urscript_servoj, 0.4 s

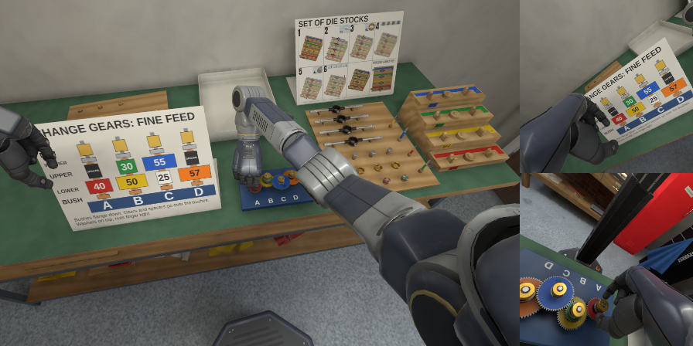R joints -3 60 -30 26 45 -115 -145, 507 -103 62, -1 -1 -100, -96 28 1, 14, tips 14 27 124, 16 68 126, 7 43 74, -10 40 66, -22 39 60. L joints 76 95 -66 122 80 -83 48, 422 259 348, 0 0 -100, -100 0 0, 14, tips 15 -27 124, 15 -67 126, 7 -44 74, -10 -40 66, -21 -39 59. Torso joints 682. Base. Head -14 54. Camera 105 -16 683, 56 -14 -81, -25 -97 0
servoj([-0.0496, 1.0496, -0.5150, 0.4494, 0.7938, -2.0052, -2.5363]) # right
rq_move(218) # right
set_thumb([0.014, 0.027, 0.124]) # right
set_index([0.016, 0.068, 0.126]) # right
set_middle([0.007, 0.043, 0.074]) # right
set_ring([-0.010, 0.040, 0.066]) # right
set_little([-0.022, 0.039, 0.060]) # right
servoj([1.3245, 1.6664, -1.1456, 2.1311, 1.3988, -1.4432, 0.8322]) # left
rq_move(218) # left
set_thumb([0.015, -0.027, 0.124]) # left
set_index([0.015, -0.067, 0.126]) # left
set_middle([0.007, -0.044, 0.074]) # left
set_ring([-0.010, -0.040, 0.066]) # left
set_little([-0.021, -0.039, 0.059]) # left
set_torso([0.682])
set_base([0.000, 0.000, 0.0000])
set_head([-0.2488, 0.9500])

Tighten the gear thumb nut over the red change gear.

servoj([-0.0490, 1.0470, -0.5142, 0.4548, 0.7932, -2.0030, -2.5329]) # right
rq_move(232) # right
set_thumb([0.015, 0.030, 0.125]) # right
set_index([0.016, 0.062, 0.126]) # right
set_ring([-0.010, 0.041, 0.065]) # right
set_little([-0.021, 0.039, 0.059]) # right
servoj([1.3240, 1.6660, -1.1462, 2.1302, 1.3986, -1.4427, 0.8317]) # left
rq_move(219) # left
set_index([0.015, -0.067, 0.125]) # left
set_middle([0.006, -0.043, 0.074]) # left
set_base([0.000, 0.000, 0.0001])
